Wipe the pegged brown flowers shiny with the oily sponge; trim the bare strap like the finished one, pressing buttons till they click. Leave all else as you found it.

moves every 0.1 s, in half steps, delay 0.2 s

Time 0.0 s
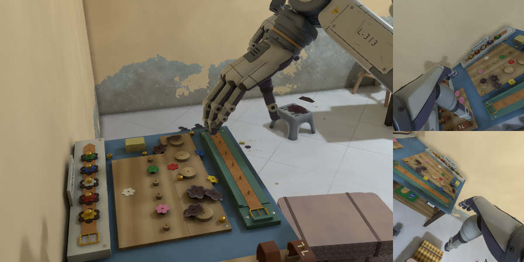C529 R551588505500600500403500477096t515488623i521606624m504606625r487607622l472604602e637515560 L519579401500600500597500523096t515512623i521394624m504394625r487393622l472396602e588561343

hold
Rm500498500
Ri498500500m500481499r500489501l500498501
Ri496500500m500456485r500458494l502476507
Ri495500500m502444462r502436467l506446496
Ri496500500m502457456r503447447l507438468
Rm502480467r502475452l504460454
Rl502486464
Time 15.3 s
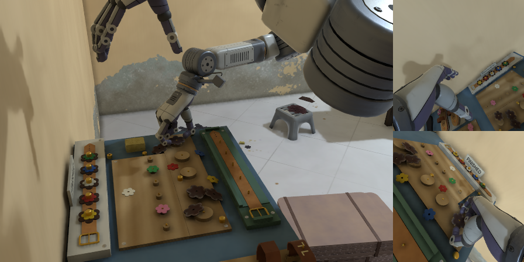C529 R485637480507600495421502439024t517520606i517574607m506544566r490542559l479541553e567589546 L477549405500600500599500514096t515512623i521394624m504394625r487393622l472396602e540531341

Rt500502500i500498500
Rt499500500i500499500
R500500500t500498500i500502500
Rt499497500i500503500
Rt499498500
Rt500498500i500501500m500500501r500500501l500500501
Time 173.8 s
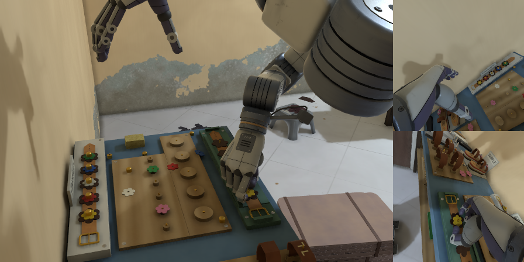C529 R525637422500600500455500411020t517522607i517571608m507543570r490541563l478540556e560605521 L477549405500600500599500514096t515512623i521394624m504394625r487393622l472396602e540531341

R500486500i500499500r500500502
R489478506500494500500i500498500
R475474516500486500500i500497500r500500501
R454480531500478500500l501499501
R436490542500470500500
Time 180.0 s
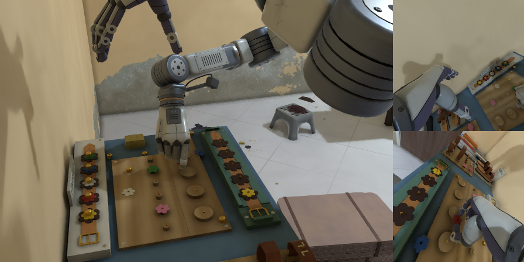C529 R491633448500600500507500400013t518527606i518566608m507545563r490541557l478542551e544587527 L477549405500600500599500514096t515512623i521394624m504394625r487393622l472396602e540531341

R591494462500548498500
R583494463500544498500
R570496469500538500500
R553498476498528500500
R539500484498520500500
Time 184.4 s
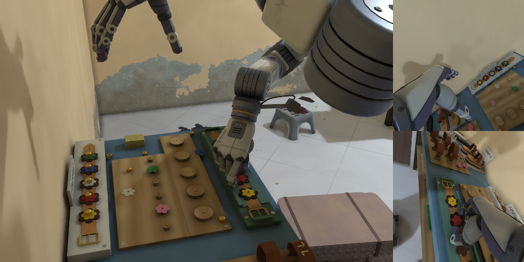C529 R522637436500600500455500411020t516523607i517570608m507544566r490541558l478541552e562598534 L477549405500600500599500514096t515512623i521394624m504394625r487393622l472396602e540531341

R498482502500498500500m500500503r500500502l500500502
R490476513499490506500m500500503r500500503
R481474527498478514500m500500503
R467484549497466520500r500500502l500500502
R455496565496458526500m500500502r500500502
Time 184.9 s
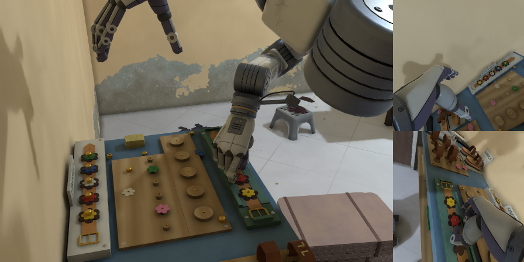C529 R521634437498600500457500410019t516523606i517571608m507543571r490542562l478540557e561596535 L477549405500600500599500514096t515512623i521394624m504394625r487393622l472396602e540531341

R444504580499452530500
R441506588500448535500l501500501
R442504582502452535500r500499501
R449504573505458531500
R463506555506468525500r500499501
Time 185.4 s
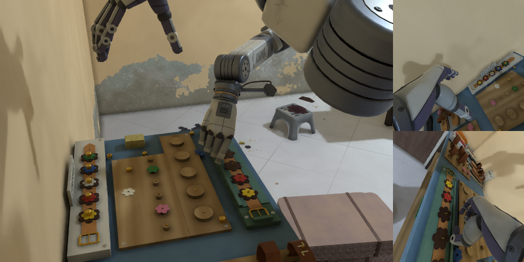C529 R508632456474596493499493400019t516523606i517571608m507543574r490541565l478540559e563579552 L477549405500600500599500514096t515512623i521394624m504394625r487393622l472396602e540531341

R471508542505476519500
R482510525504484513500
R489510516503490507500
R497510508501494504500
R500506502
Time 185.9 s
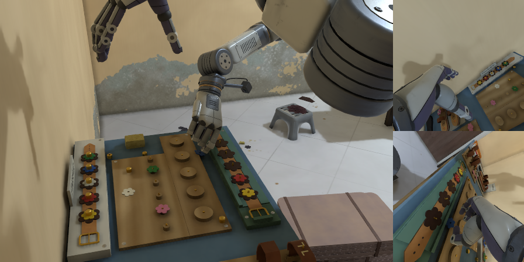C529 R499633467459591489521498402019t516523606i517571608m507543574r490540566l479540559e564575554 L477549405500600500599500514096t515512623i521394624m504394625r487393622l472396602e540531341

hold
hold
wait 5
R500502500
R500506500500502498500
R502510500
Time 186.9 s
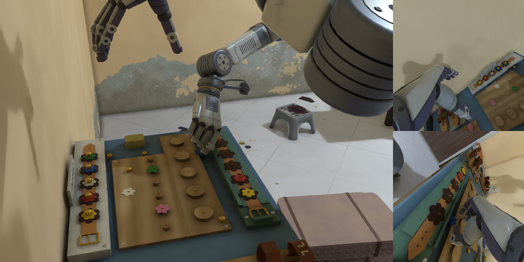C529 R499635468458590489524499403019t516523606i517571608m507543574r490540566l479540559e565576554 L477549405500600500599500514096t515512623i521394624m504394625r487393622l472396602e540531341

R502512500
R500512500
R498512500
R500510500
R500508500
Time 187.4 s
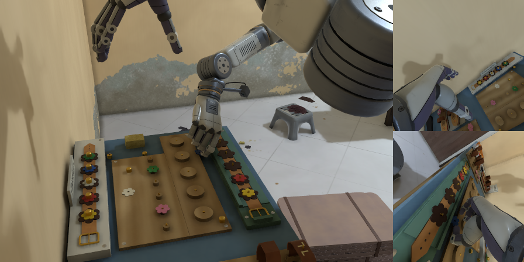C529 R499637468459590489523499403019t516523606i517571608m507543574r490540566l479540559e565577554 L477549405500600500599500514096t515512623i521394624m504394625r487393622l472396602e540531341

R500508500
R500508500
R500508500
hold
R500500500
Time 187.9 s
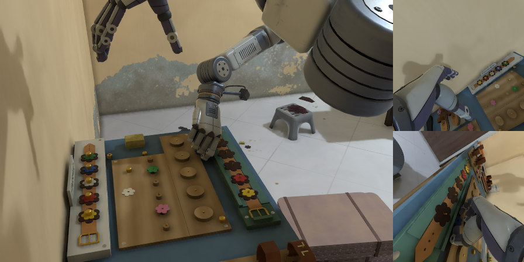C529 R499639468459590489523499403019t516523606i517571608m507543574r490540566l479540559e565577553 L477549405500600500599500514096t515512623i521394624m504394625r487393622l472396602e540531341

hold
Rt501500500
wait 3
Rt501505500i501495500
Rt500505500
Ri500495500
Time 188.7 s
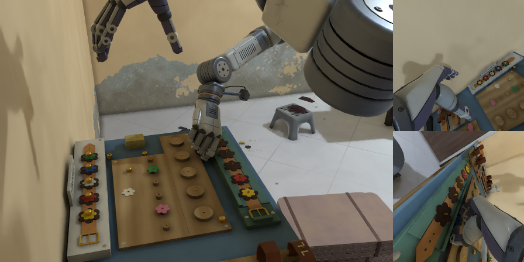C529 R499640468459590489523499403019t517523606i517571608m507543574r490540566l479540559e565577553 L477549405500600500599500514096t515512623i521394624m504394625r487393622l472396602e540531341

Ri500495500
Rt500499499i500498499
Rt500501499i501496498m500500498r500500498l500500498
Rt501503498m500500497r500500497
Rt501505499i501495499m500500497l501500497
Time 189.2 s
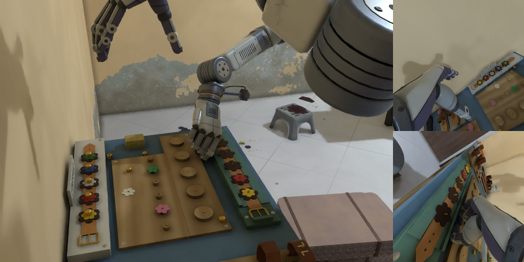C529 R499639468459590489523499403014t517525606i517565608m507543574r490540566l479540559e565577553 L477549405500600500599500514096t515512623i521394624m504394625r487393622l472396602e540531341

Rm500500497r500500497
Rt500504498i501494498m500500497r500500497l501501498
Rm500500497l500500498
Rm500500497r500500497l500500498
R500498500
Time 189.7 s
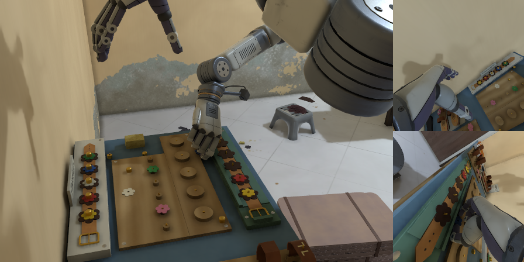C529 R499639468459590489523499403013t518526607i518565608m507543570r490540561l479540556e565577554 L477549405500600500599500514096t515512623i521394624m504394625r487393622l472396602e540531341

R500492500m500500497r500501497l500501498
R500486498500502500500
R500482498499506496500m500500497r500501498l500501498
R505480497498514489500
R509480497497522483500
R517482493496530477500m500501499r499501499l500501499
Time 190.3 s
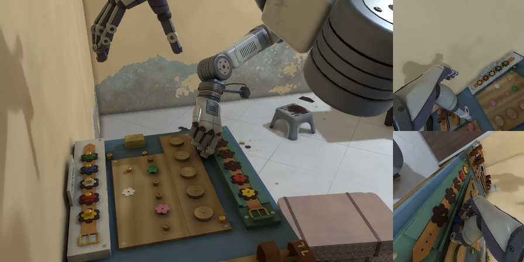C529 R499637468459591490521498402013t518526607i518566608m507543565r490541558l478541553e565577554 L477549405500600500599500514096t515512623i521394624m504394625r487393622l472396602e540531341

R524484490494538473500
R531488487495544471500
R535490486495548469500m500501499r500502499
R533492487499546469500
R528494488501540472500
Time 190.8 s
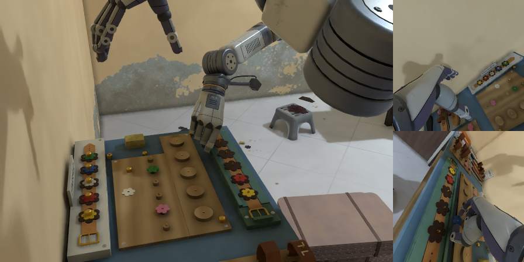C529 R506633465479598496488493401014t518526607i518566608m507544563r490542556l478542551e566575555 L477549405500600500599500514096t515512623i521394624m504394625r487393622l472396602e540531341

R522496489502532478500
R518500491503526484500
R513502494502518490500
R511502498501510494500
R506502499501506496500
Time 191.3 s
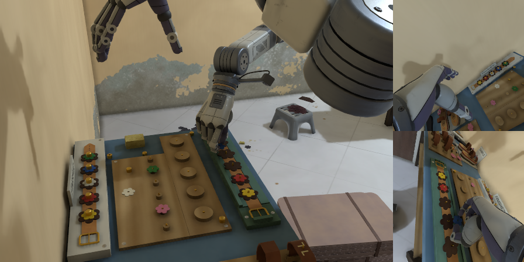C529 R512632463496600500460498408014t518526607i518566608m507545563r490543556l478542551e566577554 L477549405500600500599500514096t515512623i521394624m504394625r487393622l472396602e540531341

R502504498
hold
R500502500
hold
hold
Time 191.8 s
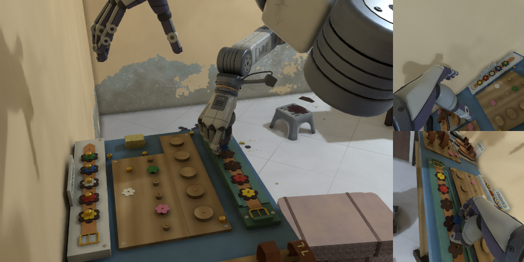C529 R514633463500600500455500411014t518526607i518566608m507545563r490543556l478542551e567578554 L477549405500600500599500514096t515512623i521394624m504394625r487393622l472396602e540531341

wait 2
R504502503
R508504503
R510504504
R510506504
R508506503
R506506501
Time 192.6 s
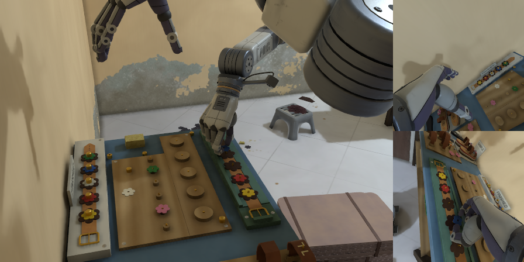C529 R515633463499600500455500411014t518526607i518566608m507545563r490543556l478542551e568578555 L477549405500600500599500514096t515512623i521394624m504394625r487393622l472396602e540531341

R502506500
R500508500
R500508500
R500506498
R500506500
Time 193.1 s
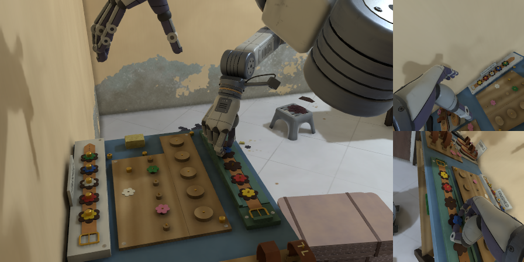C529 R516635464500600500455500411014t518526607i518566608m507545563r490543556l478542551e568578555 L477549405500600500599500514096t515512623i521394624m504394625r487393622l472396602e540531341

R500506500
R500506500
R500506500
hold
hold
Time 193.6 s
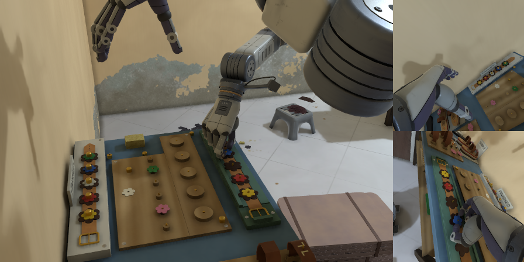C529 R516636463500600500455500411014t518526607i518566608m507545563r490543556l478542551e568579555 L477549405500600500599500514096t515512623i521394624m504394625r487393622l472396602e540531341

Rt499504498i501495498
Rt499502499i500497499
Rt500499500i500501500
Rt500497500i500502500
Rt500495501i500505500
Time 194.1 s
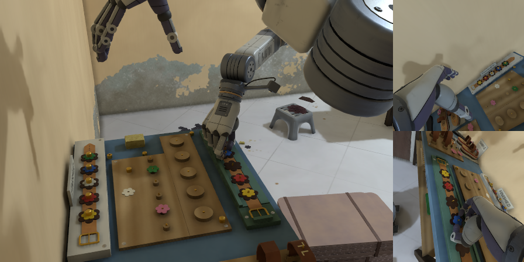C529 R516637463500600500455500411014t517526607i518566608m507545563r490543556l478542551e569579555 L477549405500600500599500514096t515512623i521394624m504394625r487393622l472396602e540531341

Rt500497500
hold
Ri499502500
hold
R498494500
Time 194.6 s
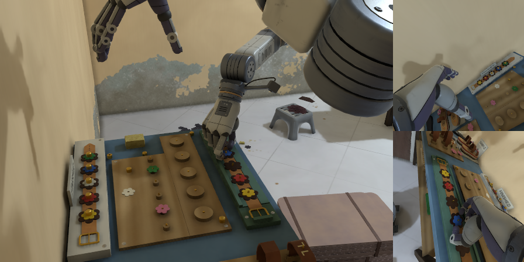C529 R516637463500600500455500411020t518523607i518570608m507545563r490543556l478542551e569579555 L477549405500600500599500514096t515512623i521394624m504394625r487393622l472396602e540531341

R498486500
R490478496i500501500m500499503r500499502l500499501
R477472490m500499507r500496504l501498505
R457476481t499500500m500499508r500499505l500499503
R436486473i500499500m500499507r500497505l501498506
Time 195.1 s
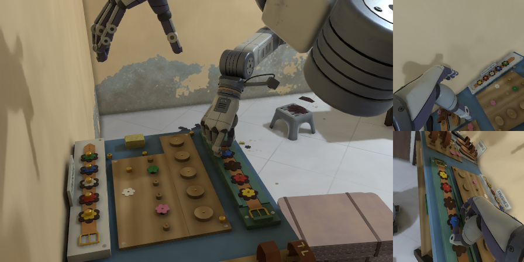C529 R515634463499600500455500411020t518523607i517571608m507544564r490543557l478541552e568578555 L477549405500600500599500514096t515512623i521394624m504394625r487393622l472396602e540531341

R418496468i500499500m500500505r500500506
R407498464
R401498461l500500502
R399498459m500500501
R407498462r500500501
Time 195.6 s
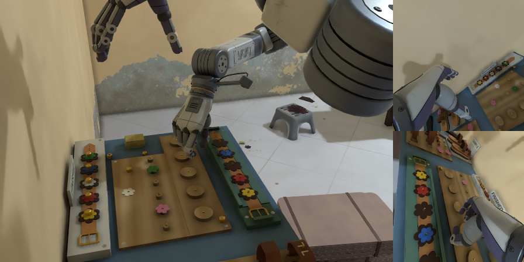C529 R493631455500600500455500411020t517522607i517571608m507544573r490540565l479539559e553584541 L477549405500600500599500514096t515512623i521394624m504394625r487393622l472396602e540531341

R420498468
R435500475500500500500
R450502482
R466506486
R479508492
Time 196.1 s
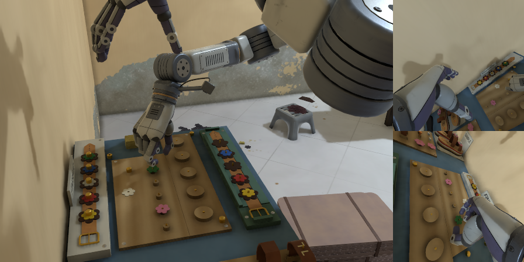C529 R474631447501600500455501411020t517523607i517571608m507544574r490540566l478539559e542585526 L477549405500600500599500514096t515512623i521394624m504394625r487393622l472396602e540531341

R490508496
R498504500
R500502500
hold
hold
R500502500
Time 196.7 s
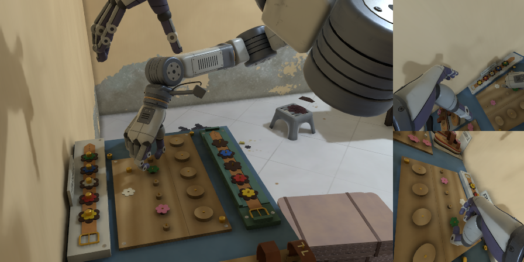C529 R471632446500600500455500411020t517523607i517571608m507544574r490540566l478539559e540585524 L477549405500600500599500514096t515512623i521394624m504394625r487393622l472396602e540531341

R500508500
R502514502
R502518502
R500518500
R500514498
R500510498
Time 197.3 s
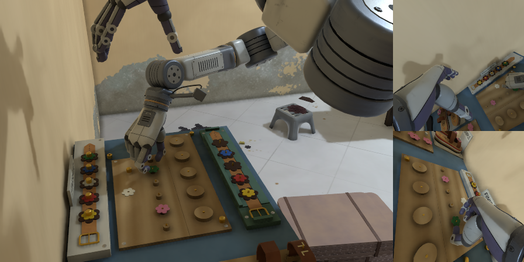C529 R472635447500600500455500411020t517523607i517571608m507544574r490540566l478539559e541586523 L477549405500600500599500514096t515512623i521394624m504394625r487393622l472396602e540531341

R500506500
R500504500
hold
hold
hold
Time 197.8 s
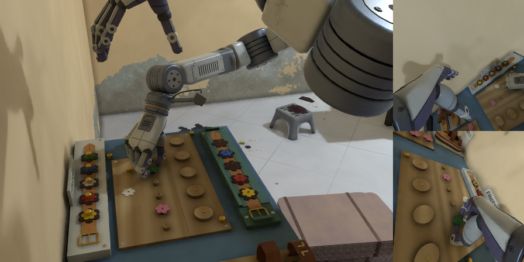C529 R472637446500600500455500411020t517523607i517571608m507544574r490540566l478539559e541587523 L477549405500600500599500514096t515512623i521394624m504394625r487393622l472396602e540531341

Rt501505500i501495500
hold
Ri501495500
Ri500495500
Rt500499499i500498499
Rt499502498i500497498m500500497r500500497l501500498
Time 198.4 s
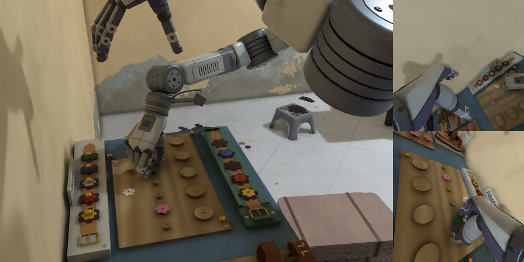C529 R472637446500600500455500411014t517526607i518567608m507544574r490540566l478539559e541587523 L477549405500600500599500514096t515512623i521394624m504394625r487393622l472396602e540531341

hold
Rt500504499i501496499m500500497r500500497l501500497
Ri501495499m500500497r500500497
Rt501504499m500500497r500500497l501500498
Ri501494498m500500497l501501498
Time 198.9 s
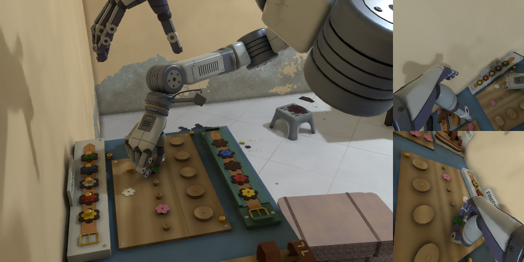C529 R472637446500600500455500411013t517527607i518566608m507544570r490540562l479539556e541587523 L477549405500600500599500514096t515512623i521394624m504394625r487393622l472396602e540531341

Rm500500497r500500497l500501498
R500496500
R500490502m500500497r500501497l500500498
R504482503
R509476508t500505498m500500497r500501498l500501498
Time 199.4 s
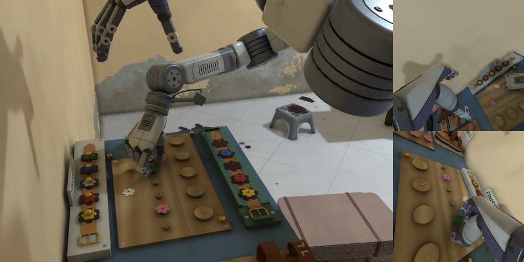C529 R472637446500600500455500411013t517526607i518565608m507544566r490540559l479540554e541587523 L477549405500600500599500514096t515512623i521394624m504394625r487393622l472396602e540531341

R523478518
R538482531e522488548
R556492544m500501499r499501499l500501499
R566496552
R573500559500500500500
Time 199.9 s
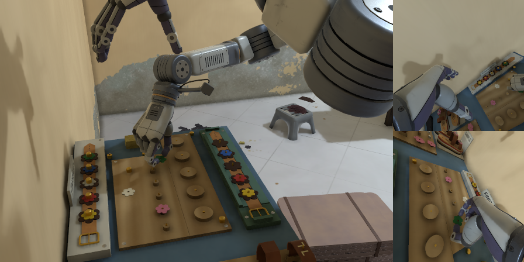C529 R479632452500600500455500411013t517526607i518565608m507544563r490541557l478541552e545584532 L477549405500600500599500514096t515512623i521394624m504394625r487393622l472396602e540531341

R577500561
R579502562
R579500560
R570500554
R559500546
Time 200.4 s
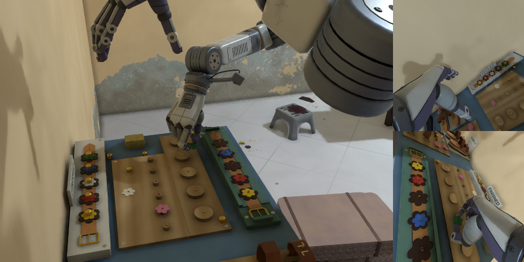C529 R498632467499600500455500411014t517526607i518565608m507545563r490542556l478542551e561579551 L477549405500600500599500514096t515512623i521394624m504394625r487393622l472396602e540531341

R547502536
R534504528
R521506518
R513506510
R507506505
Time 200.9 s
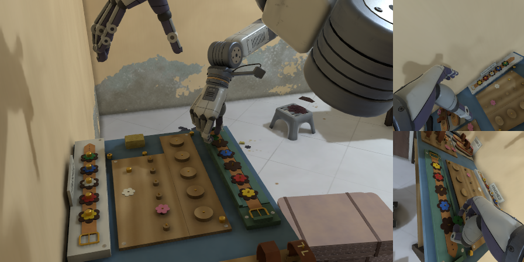C529 R509632476500600500455500411014t517526607i518565608m507545563r490542556l478542551e571571560 L477549405500600500599500514096t515512623i521394624m504394625r487393622l472396602e540531341

hold
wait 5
R502502500
R506502501
R510504504
R512504504
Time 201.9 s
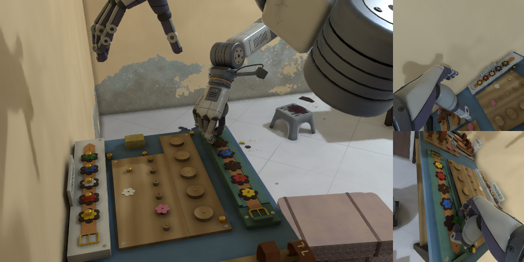C529 R511633476500600500455500411014t517526607i518565608m507545563r490542556l478542551e572570560 L477549405500600500599500514096t515512623i521394624m504394625r487393622l472396602e540531341

R510506504
R508506501
R504506501
R500506500
R498506500
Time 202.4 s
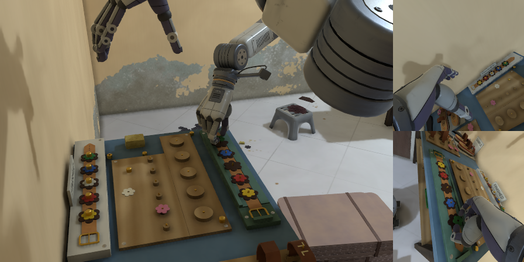C529 R513634477500600500455500411014t517526607i518565608m507545563r490542556l478542551e573570561 L477549405500600500599500514096t515512623i521394624m504394625r487393622l472396602e540531341

R500506500
R500506500
R500506500
R500506500
R500506500
